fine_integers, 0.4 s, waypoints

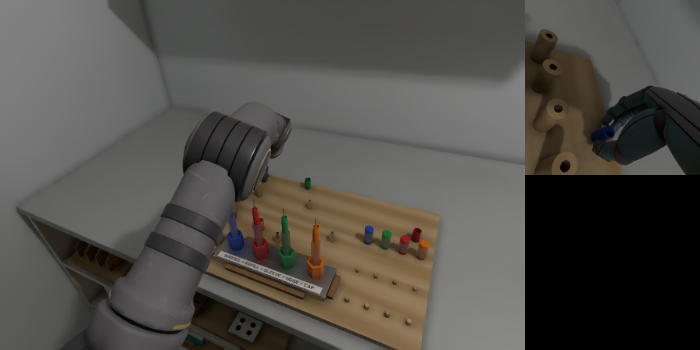R 638 150 835, 0 0 -100, 77 64 0, 20, tips 13 23 104, 20 56 105, 5 56 105. Base. Camera 23 -215 1354, 69 42 -59, 46 -89 -9
63825,14989,83476,13343,28409,-32,2002,1317,2315,10426,2027,5588,10512,532,5564,10509,0,0,0

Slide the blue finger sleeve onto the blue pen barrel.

63831,14988,83486,13343,28410,-32,905,1224,2816,10425,2027,4922,10513,531,4793,10509,-4,-2,-1
